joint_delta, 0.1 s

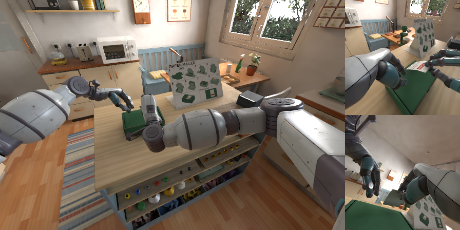R joints 97 41 -96 115 -29 -88 107, 810 -93 166, 87 -6 -48, 47 -17 87, 0, tips 22 46 152, 30 62 154, 6 65 154. L joints 93 31 -64 77 93 -55 17, 860 -2 127, -28 -52 -81, -88 47 0, 10, tips 22 -43 154, 30 -74 155, 6 -74 154. Torso joints 460. Base. Head -19 38. Camera 208 -28 552, 75 -26 -61, -33 -95 0

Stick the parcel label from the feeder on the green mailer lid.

R488503508486493534559500t501506498i500496499m500497499 L499500500500500500500501t500501500i500500500m500500500 B500500500 E500500
